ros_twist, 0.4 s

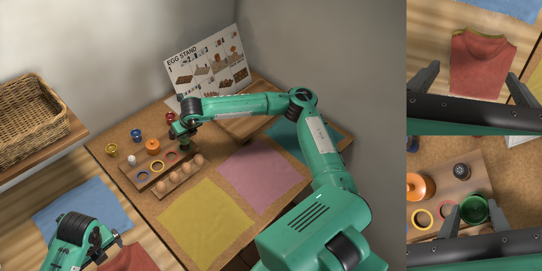R 684 -211 114, 31 -5 -95, -17 -98 0, 45. L 478 280 169, -1 0 -100, 0 -100 0, 110. Base. Camera 90 266 1070, 44 -43 -79, -69 -72 1

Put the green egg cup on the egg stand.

right_twist: {linear: {x: 0.001, y: -0.001, z: -0.035}, angular: {x: 0.00, y: 0.00, z: 0.00}}
right_gripper: {position: 0.038}
left_twist: {linear: {x: 0.000, y: 0.000, z: 0.000}, angular: {x: 0.00, y: 0.00, z: 0.00}}
left_gripper: {position: 0.110}
cmd_vel: {linear: {x: 0.000, y: 0.000}, angular: {z: 0.000}}
